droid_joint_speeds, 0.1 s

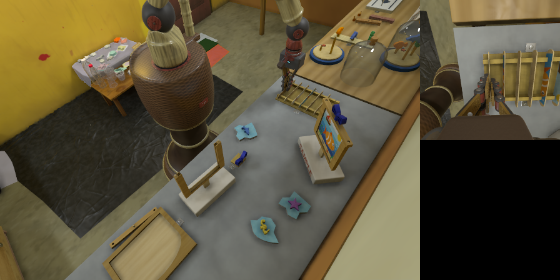R joints -33 23 38 92 -1 26 -55, 490 290 834, -1 0 -100, 100 -3 -1, 1. Torso joints 262. Base. Camera 853 -519 1577, -48 38 -79, 74 66 -13

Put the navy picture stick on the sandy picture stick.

[0.00, -0.12, -0.05, 0.07, 0.00, 0.10, 0.00, 1.00, 0.000, 0.000, 0.000, 0.00]
